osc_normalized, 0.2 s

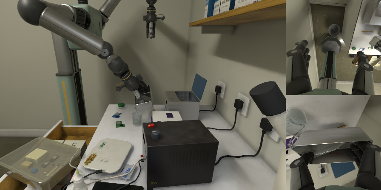R 474 -445 126, 54 29 -79, -5 95 32, 95, tips 0 -60 146, 23 52 147, 0 52 147, -23 52 147. L 516 -26 431, 0 0 -100, 0 -100 0, 126, tips 0 76 145, 23 -74 147, 0 -74 147, -23 -74 147. Camera 481 -1253 427, -2 94 -34, 100 2 0

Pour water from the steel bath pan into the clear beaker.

[0.000, 0.000, 0.000, 0.000, 0.000, 0.000, -1.00, 0.000, 0.000, 0.000, 0.000, 0.000, 0.000, 0.000, 0.000, 0.000, 0.000, 0.000, 0.000, 0.000, 0.000, 0.000, 0.000, 0.000, 0.000, -1.00, 0.000, 0.000, 0.000, 0.000, 0.000, 0.000, 0.000, 0.000, 0.000, 0.000, 0.000, 0.000]
